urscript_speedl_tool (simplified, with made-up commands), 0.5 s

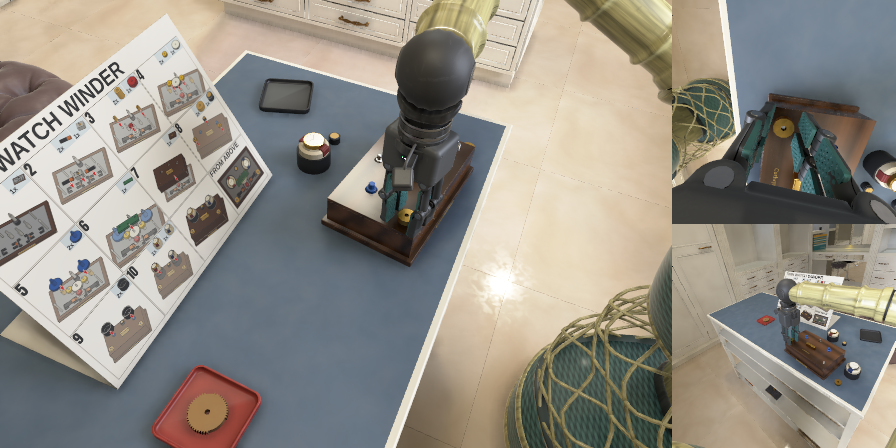R 117 567 514, -1 100 -1, -77 0 64, 33. Base. Camera 653, 2 76 65, 100 -3 0

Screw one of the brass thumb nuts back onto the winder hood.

speedl(in_tool([-0.001, -0.001, 0.000, -0.01, -0.01, -1.98]), a=5)
rq_move(180)
set_base([0.000, 0.000, 0.000])
